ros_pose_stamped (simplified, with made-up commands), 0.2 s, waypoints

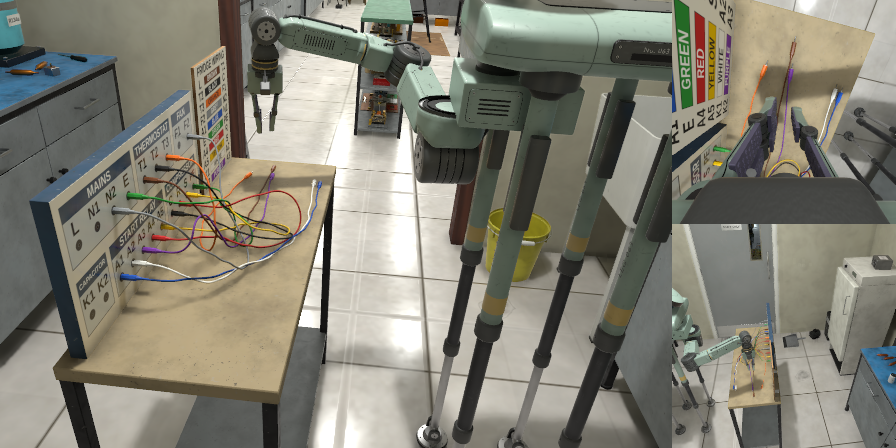R 654 -277 958, 4 -14 -99, -98 -21 -1, 18. Base. Camera 363 1019 1410, 6 -87 -49, -99 -10 4
pose: {position: {x: 0.6539, y: -0.2771, z: 0.9575}, orientation: {x: 0.776, y: -0.626, z: 0.058, w: 0.041}}
gripper: {position: 0.0185}
base: {forward: 0.0000, left: 0.0000, turn_left: 0.000}

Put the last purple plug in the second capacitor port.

pose: {position: {x: 0.6519, y: -0.3042, z: 0.9198}, orientation: {x: 0.734, y: -0.675, z: 0.055, w: 0.049}}
